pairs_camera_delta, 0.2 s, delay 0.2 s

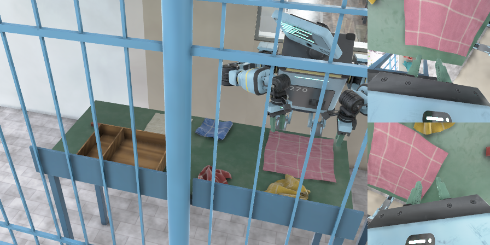R 413 23 1713, 6 90 44, -90 23 -36, 36. L 657 75 1645, 2 77 64, 26 -62 74, 36. Base. Camera 1170, 0 -82 -58

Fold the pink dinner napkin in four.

R: position x=-11 y=+28 z=-9 rotation rx=+2.7 ry=-12.9 rz=-6.1 | L: position x=-4 y=+27 z=-5 rotation rx=-1.2 ry=+0.3 rz=+0.5 | base forward=+0 left=+0 turn_left=+0.0
